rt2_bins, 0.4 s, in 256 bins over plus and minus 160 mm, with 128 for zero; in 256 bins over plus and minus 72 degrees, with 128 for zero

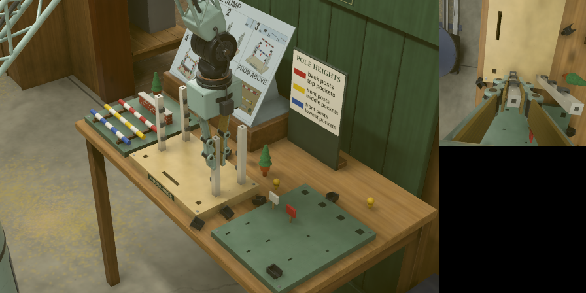R 735 15 934, 1 1 -100, 100 0 1, 17. Camera -106 -1128 1938, 50 66 -56, 80 -60 -1

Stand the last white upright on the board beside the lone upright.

0 128 128 132 127 128 128 205
